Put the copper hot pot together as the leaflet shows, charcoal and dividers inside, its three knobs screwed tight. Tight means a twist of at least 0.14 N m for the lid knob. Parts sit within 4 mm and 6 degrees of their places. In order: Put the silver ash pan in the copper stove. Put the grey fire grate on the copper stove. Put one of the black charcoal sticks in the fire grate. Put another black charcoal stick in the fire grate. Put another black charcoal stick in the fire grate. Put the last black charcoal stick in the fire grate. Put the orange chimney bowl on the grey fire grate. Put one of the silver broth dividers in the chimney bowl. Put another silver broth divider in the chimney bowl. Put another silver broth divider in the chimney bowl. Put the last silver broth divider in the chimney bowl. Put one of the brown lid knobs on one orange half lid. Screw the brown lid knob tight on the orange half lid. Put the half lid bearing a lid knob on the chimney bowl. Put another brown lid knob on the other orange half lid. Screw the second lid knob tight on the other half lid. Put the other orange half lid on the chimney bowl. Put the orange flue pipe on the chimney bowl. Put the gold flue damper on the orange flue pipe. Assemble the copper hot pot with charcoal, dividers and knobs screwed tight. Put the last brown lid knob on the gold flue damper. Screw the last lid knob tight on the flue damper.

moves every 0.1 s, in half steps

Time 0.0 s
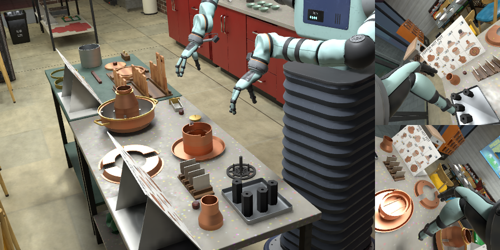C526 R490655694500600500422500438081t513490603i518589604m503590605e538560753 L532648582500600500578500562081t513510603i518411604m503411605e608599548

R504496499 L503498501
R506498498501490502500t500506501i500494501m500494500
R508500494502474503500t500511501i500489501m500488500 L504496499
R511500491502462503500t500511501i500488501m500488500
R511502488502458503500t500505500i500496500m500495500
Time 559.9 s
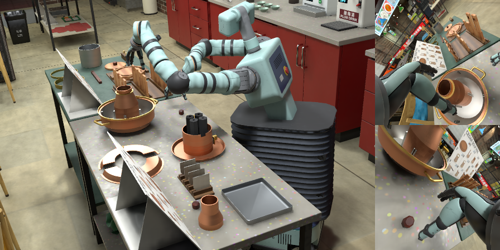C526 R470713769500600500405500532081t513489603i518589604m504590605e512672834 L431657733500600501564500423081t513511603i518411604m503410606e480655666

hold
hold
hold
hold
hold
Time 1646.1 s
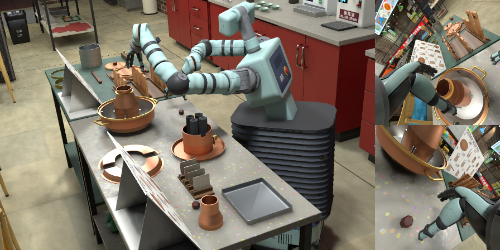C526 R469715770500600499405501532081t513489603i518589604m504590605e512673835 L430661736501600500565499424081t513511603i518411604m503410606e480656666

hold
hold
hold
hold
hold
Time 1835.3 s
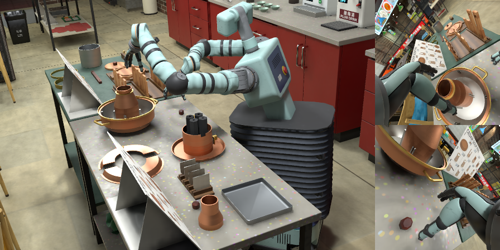C526 R469714769500600500405500532081t513489603i518589604m504590605e511672834 L429660734501600501565500424081t513511603i518411604m503410606e479656665

hold
hold
hold
hold
hold
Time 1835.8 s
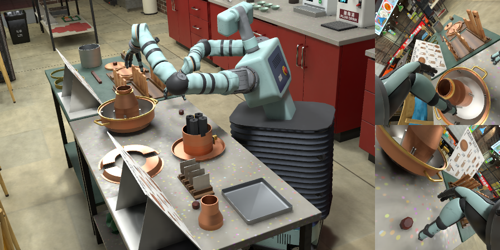C526 R469714769500600500405500532081t513489603i518589604m504590605e511672834 L429660734501600500565500424081t513511603i518411604m503410606e479656666

hold
hold
B504496500
B513486500
B521478499
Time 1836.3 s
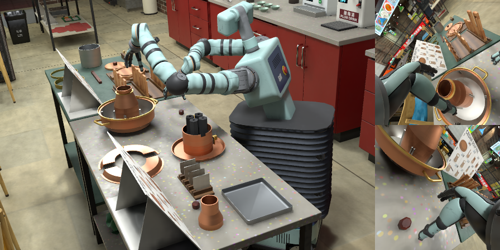C526 R469714770500600500405500532081t513489603i518589604m504590605e510672838 L429660735500600501565501424081t513511603i518411604m503410606e478656669

B524476499
B519481499
hold
hold
hold
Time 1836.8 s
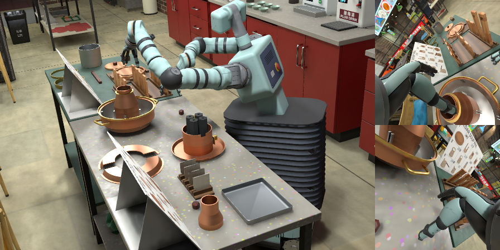C526 R463715784500600499405501532081t513489603i518589604m504590605e506672847 L424661750501600500564499423081t513511603i518411604m503410606e474656679

hold
hold
hold
hold
hold
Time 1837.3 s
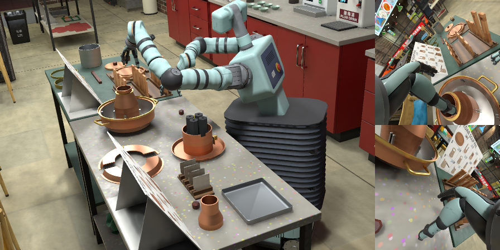C526 R464714783500600500405500532081t513489603i518589604m504590605e506672847 L424660748501600500564500423081t513511603i518411604m503410606e474656679

hold
hold
hold
hold
hold
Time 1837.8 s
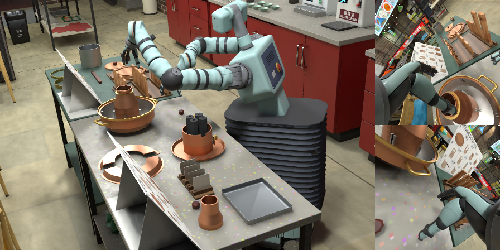C526 R464714783500600500405500532081t513489603i518589604m504590605e506672847 L424660748501600500564500423081t513511603i518411604m503410606e474656679

hold
hold
hold
hold
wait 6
B498503500
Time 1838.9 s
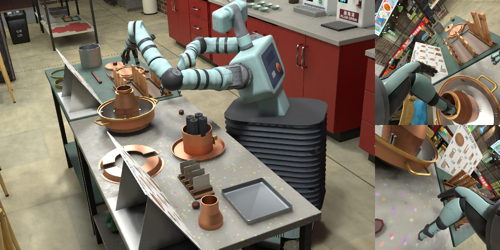C526 R464714783500600500405500532081t513489603i518589604m504590605e506672847 L424660748501600500564500424081t513511603i518411604m503410606e474656679

B490511500
B481521500
B477525500
B480521500
B490511500
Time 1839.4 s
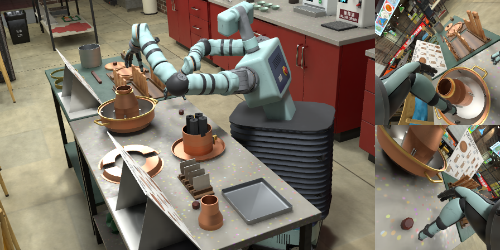C526 R469713767500600501405499532081t513489603i518589604m504590605e511672835 L430660732500600502564501424081t513511603i518411604m503410606e479656666

hold
hold
hold
hold
hold
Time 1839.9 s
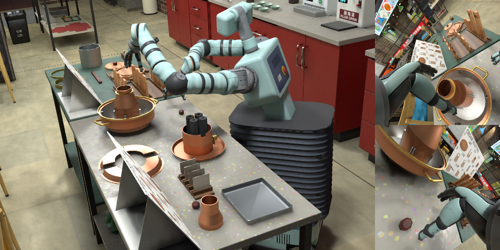C526 R469714769500600500405500532081t513489603i518589604m504590605e511672834 L429660734500600501564500424081t513511603i518411604m503410606e478656666

hold
hold
hold
hold
hold
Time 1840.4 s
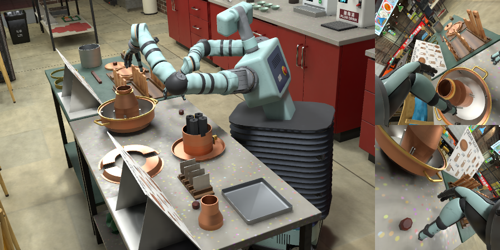C526 R468714769500600500405500532081t513489603i518589604m504590605e511672834 L429660734501600501564500423081t513511603i518411604m503410606e478656666

hold
hold
B502498500
B509490500
B518480500
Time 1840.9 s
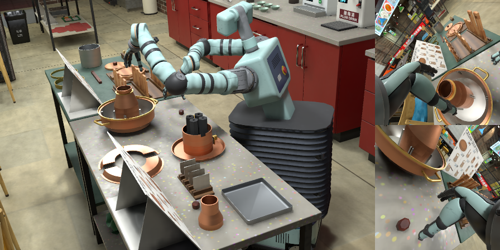C526 R468714772500600501405500532081t513489603i518589604m504590605e510672837 L428660737500600501564501424081t513511603i518411604m503410606e477656668

B523476501
B521479501
B511488500
hold
hold
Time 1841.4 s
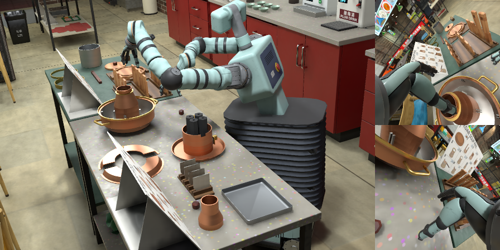C526 R464714782500600500405500532081t513489603i518589604m504590605e506672847 L424660747500600500564500424081t513511603i518411604m503410606e474656679

hold
hold
hold
hold
hold
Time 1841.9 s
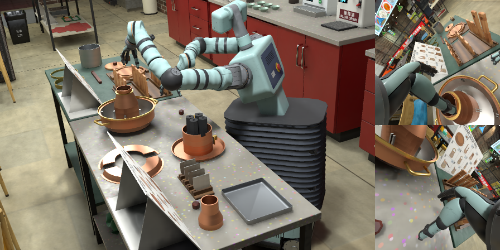C526 R463714783500600500405500532081t513489603i518589604m504590605e506672847 L424660748501600500564500424081t513511603i518411604m503410606e474656679

hold
hold
hold
hold
hold
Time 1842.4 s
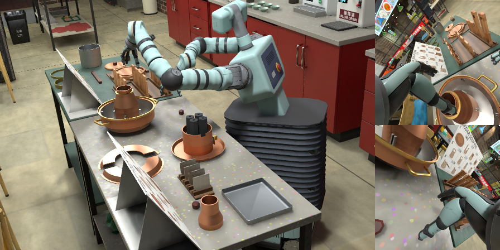C526 R464714782500600500405500532081t513489603i518589604m504590605e506672847 L424660747501600500564500424081t513511603i518411604m503410606e474656679

hold
hold
hold
hold
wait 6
B499501500
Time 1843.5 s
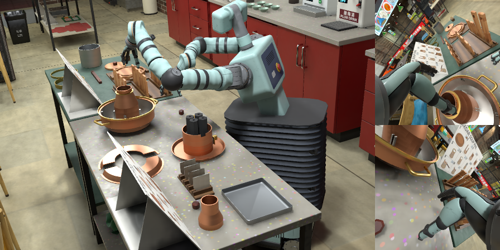C526 R464714782500600500405500532081t513489603i518589604m504590605e506672847 L424660747501600501564500424081t513511603i518411604m503410606e474656679

B493507500
B483517500
B476524500
B476524501
B482517501
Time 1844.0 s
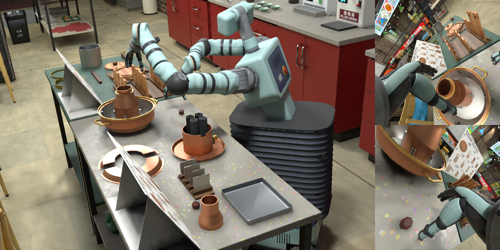C526 R470713767500600501405499532081t513489603i518589604m504590605e511672835 L431660732500600501565501424081t513511603i518411604m503410606e479656666

hold
hold
hold
hold
hold
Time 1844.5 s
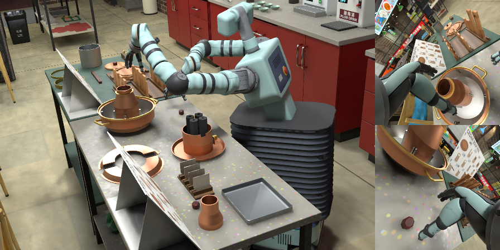C526 R469714768500600500405500532081t513489603i518589604m504590605e512672833 L430660733501600500565500424081t513511603i518411604m503410606e480656665

hold
hold
hold
hold
hold
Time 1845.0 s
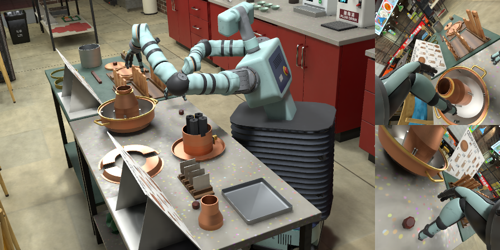C526 R469714768500600500405500532081t513489603i518589604m504590605e512672833 L430660733501600500565500424081t513511603i518411604m503410606e480656664

hold
hold
hold
B504495500
B513486500
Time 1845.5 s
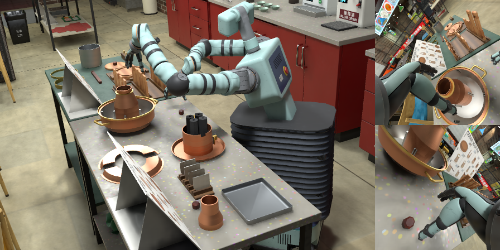C526 R469714769500600500405500532081t513489603i518589604m504590605e511672834 L430660734500600501565501424081t513511603i518411604m503410606e479656666

B521477500
B523474499
B518479499
B509490500
hold
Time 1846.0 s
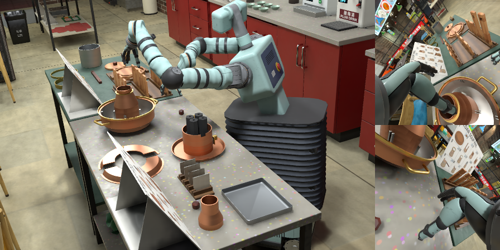C526 R464715784500600499405501532081t513489603i518589604m504590605e507672847 L425661750501600500564499424081t513511603i518411604m503410606e475656679

hold
hold
hold
hold
hold
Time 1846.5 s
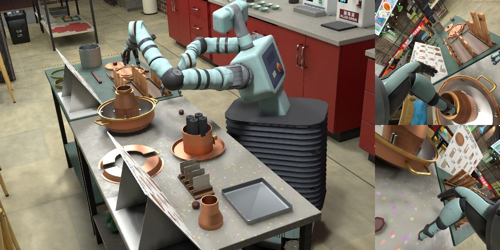C526 R464714783500600500405500532081t513489603i518589604m504590605e507672847 L425660748501600500564500424081t513511603i518411604m503410606e475656679

hold
hold
hold
hold
hold
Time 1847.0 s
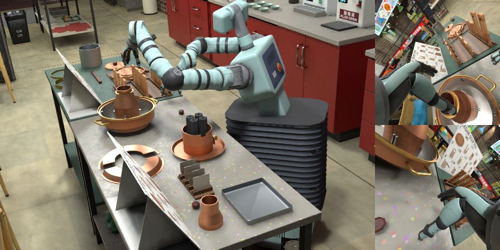C526 R465714782500600500405500532081t513489603i518589604m504590605e507672847 L425660747501600501565500424081t513511603i518411604m503410606e475656679

hold
hold
hold
hold
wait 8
B496505500
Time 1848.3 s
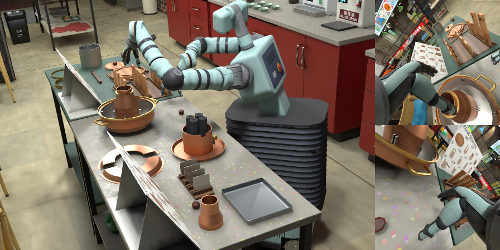C526 R465714782500600500405500532081t513489603i518589604m504590605e507672847 L425660747501600501565500424081t513511603i518411604m503410606e475656679

B488515500
B481524500
B479525500
B484519500
hold
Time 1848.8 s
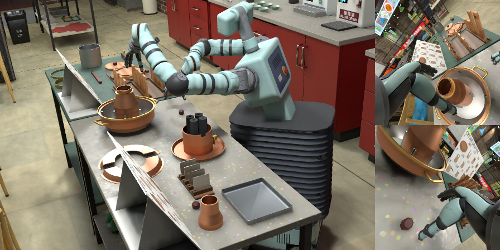C526 R469713767500600501405499532081t513489603i518589604m504590605e511672834 L430660732500600501565501424081t513511603i518411604m503410606e479656665

hold
hold
hold
hold
hold
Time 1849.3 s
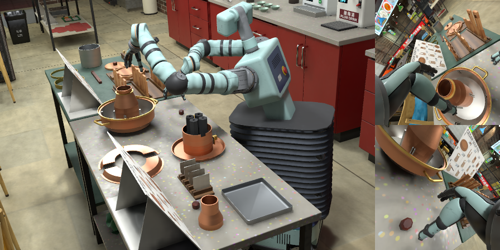C526 R469714769500600500405500532081t513489603i518589604m504590605e511672834 L429660734500600501565500424081t513511603i518411604m503410606e479656665

hold
hold
hold
hold
hold
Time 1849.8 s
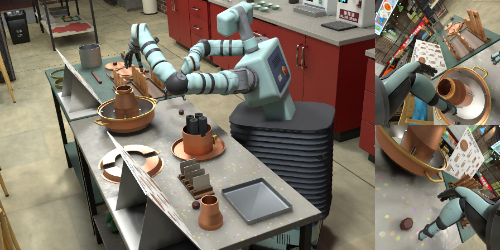C526 R469714769500600500405500532081t513489603i518589604m504590605e511672834 L429660734501600500565500424081t513511603i518411604m503410606e479656665

hold
hold
B503497500
B510488500
B518478499
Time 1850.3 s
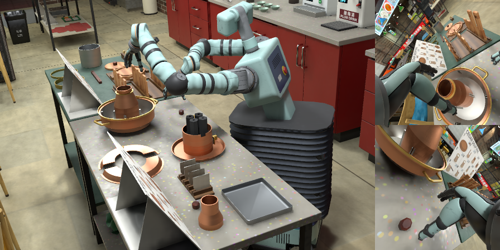C526 R468714770500600500405500532081t513489603i518589604m504590605e510672837 L429660734500600501565500424081t513511603i518411604m503410606e478656668

B522474499
B518479499
B509490500
hold
hold
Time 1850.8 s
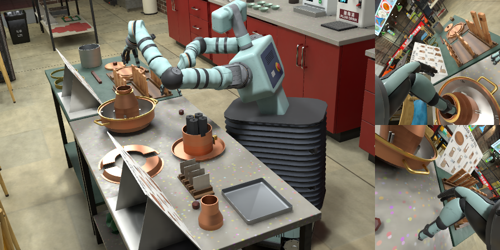C526 R464714783500600500405500532081t513489603i518589604m504590605e507672847 L425660748500600500564500423081t513511603i518411604m503410606e475656679

hold
hold
hold
hold
hold
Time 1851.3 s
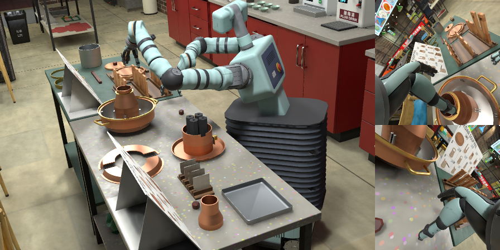C526 R464714783500600500405500532081t513489603i518589604m504590605e507672847 L425660748501600500564500423081t513511603i518411604m503410606e474656679

hold
hold
hold
hold
hold
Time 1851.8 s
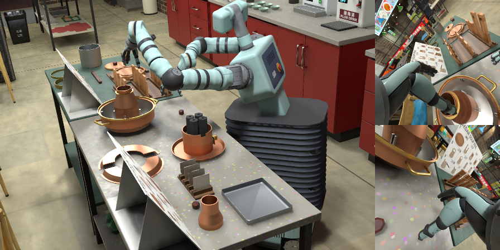C526 R464714782500600500405500532081t513489603i518589604m504590605e507672847 L425660747501600500564500424081t513511603i518411604m503410606e474656679

hold
hold
hold
hold
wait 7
B498501500
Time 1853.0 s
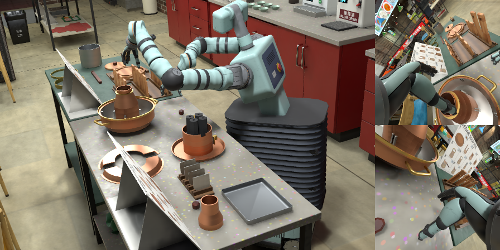C526 R464714782500600500405500532081t513489603i518589604m504590605e507672847 L425660747501600501564500424081t513511603i518411604m503410606e474656679

B491508499
B481518498
B474523498
B476521499
B486513500
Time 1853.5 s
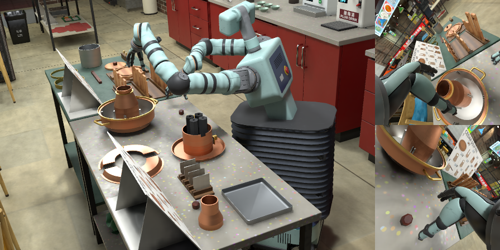C526 R472713768500600501405499533081t513489603i518589604m504590605e513672836 L432659733500600501564501423081t513511603i518411604m503410606e480656667

hold
hold
hold
hold
hold
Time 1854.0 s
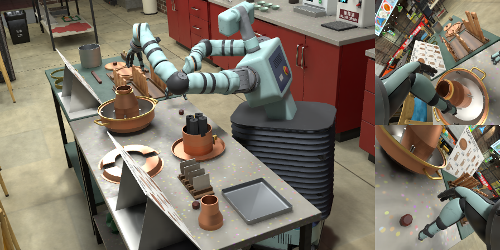C526 R471714770500600500406500533081t513489603i518589604m504590605e513672834 L431660735500600501564500423081t513511603i518411604m503410606e480656666

hold
hold
hold
hold
hold
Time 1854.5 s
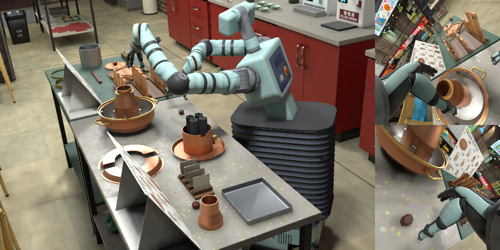C526 R471714770500600500406500533081t513489603i518589604m504590605e513672834 L431660735501600500564500423081t513511603i518411604m503410606e480656666

hold
hold
hold
B505495501
B515486502
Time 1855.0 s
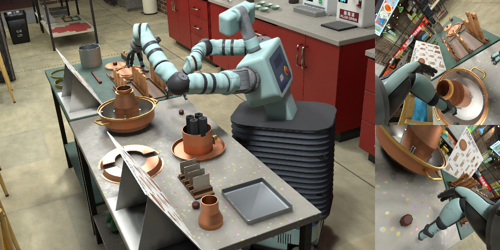C526 R470714771500600500405500533081t513489603i518589604m504590605e513672835 L431660735500600501564501423081t513511603i518411604m503410606e480656667

B524479503
B526478503
B519484502
hold
hold
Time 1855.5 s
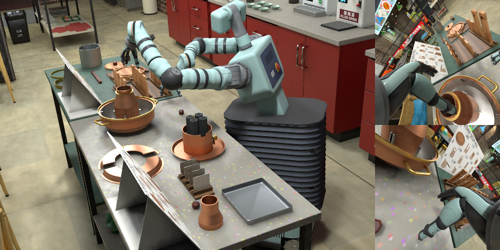C526 R464714783500600499405501532081t513489603i518589604m504590605e506672846 L424661748501600500565500424081t513511603i518411604m503410606e475656678

hold
hold
hold
hold
hold
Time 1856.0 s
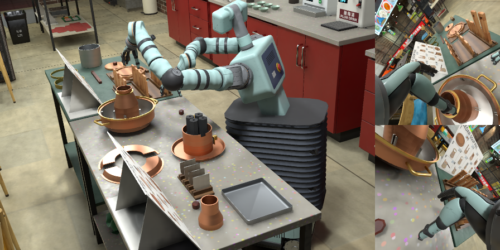C526 R464714782500600500405500532081t513489603i518589604m504590605e506672847 L424661747501600500565500424081t513511603i518411604m503410606e474656678

hold
hold
hold
hold
hold
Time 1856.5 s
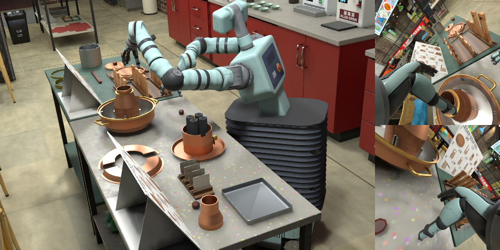C526 R464714781500600500405500532081t513489603i518589604m504590605e506672846 L425660746501600500565500424081t513511603i518411604m503410606e475656678

hold
hold
hold
hold
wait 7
B499501500
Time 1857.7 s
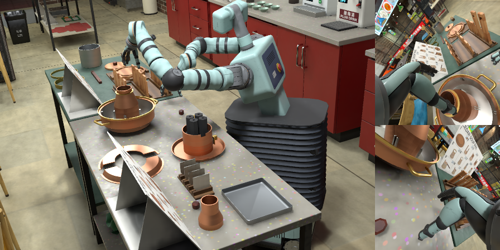C526 R464714781500600500405500532081t513489603i518589604m504590605e506672846 L425660746501600501565500424081t513511603i518411604m503410606e475656678

B492508499
B482518498
B477523498
B480519498
B490510499
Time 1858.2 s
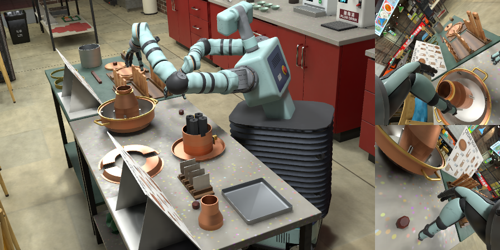C526 R469714771500600500405500532081t513489603i518589604m504590605e511672836 L430660736500600501564501423081t513511603i518411604m503410606e479656667

hold
hold
hold
hold
hold
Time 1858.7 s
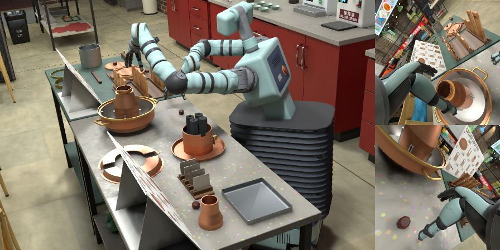C526 R469714771500600500405500533081t513489603i518589604m504590605e512672835 L429660736501600500564500423081t513511603i518411604m503410606e479656667

hold
hold
hold
hold
hold
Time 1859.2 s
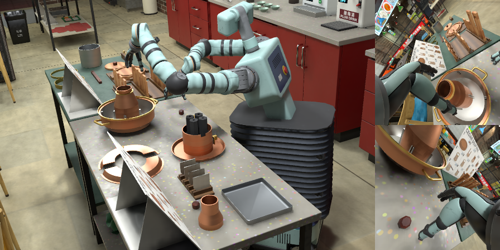C526 R469714771500600500405500533081t513489603i518589604m504590605e512672835 L429660736501600500564500423081t513511603i518411604m503410606e479656667

L504496499
hold
B502498500
B509491500
B519482501
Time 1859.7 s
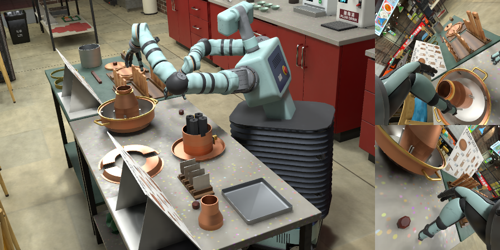C526 R469714772500600500405500532081t513489603i518589604m504590605e511672837 L429660736500600501564501423081t513511603i518411604m503410606e478656669

B524476501
B521478501
B512488501
hold
hold
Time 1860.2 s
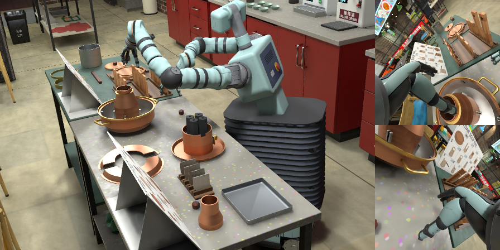C526 R464714784500600499405500532081t513489603i518589604m504590605e506672848 L424660749501600500565500424081t513511603i518411604m503410606e474656679

hold
hold
hold
hold
hold
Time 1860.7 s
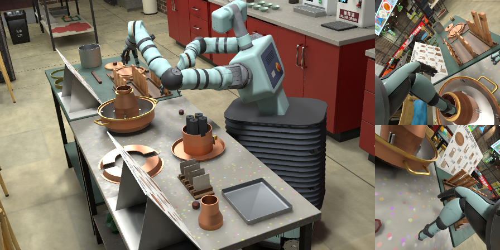C526 R464714784500600500405500532081t513489603i518589604m504590605e506672848 L424661749501600500565500424081t513511603i518411604m503410606e474656680

hold
hold
hold
hold
hold
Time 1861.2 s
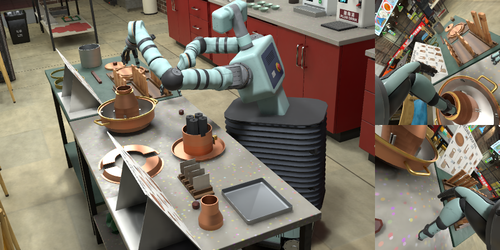C526 R464714783500600500405500532081t513489603i518589604m504590605e506672848 L424660748501600500565500424081t513511603i518411604m503410606e474656679

hold
hold
hold
hold
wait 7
B495505500
